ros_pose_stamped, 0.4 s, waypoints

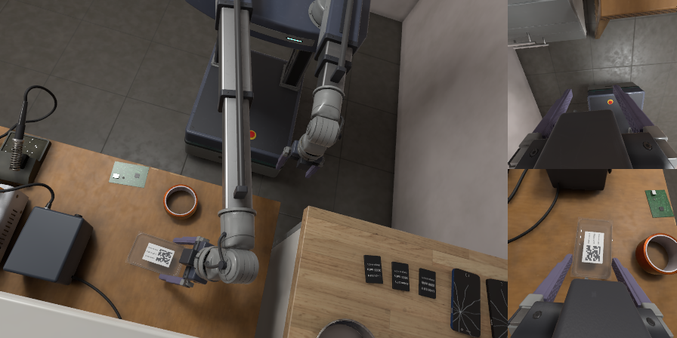R 881 -87 31, -3 -58 -82, -100 6 -1, 77. L 548 171 -12, 0 0 -100, 0 -100 0, 80. Camera 986 -24 892, -41 8 -91, -21 96 18
right_pose: {position: {x: 0.8814, y: -0.0875, z: 0.0312}, orientation: {x: 0.651, y: -0.696, z: 0.209, w: 0.218}}
right_gripper: {position: 0.0769}
left_pose: {position: {x: 0.5484, y: 0.1708, z: -0.0125}, orientation: {x: -1.000, y: 0.000, z: 0.000, w: 0.000}}
left_gripper: {position: 0.0800}

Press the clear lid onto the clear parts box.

right_pose: {position: {x: 0.8821, y: -0.0870, z: 0.0326}, orientation: {x: 0.649, y: -0.694, z: 0.215, w: 0.226}}
right_gripper: {position: 0.0800}
left_pose: {position: {x: 0.5491, y: 0.1707, z: -0.0129}, orientation: {x: -1.000, y: 0.000, z: 0.000, w: 0.000}}
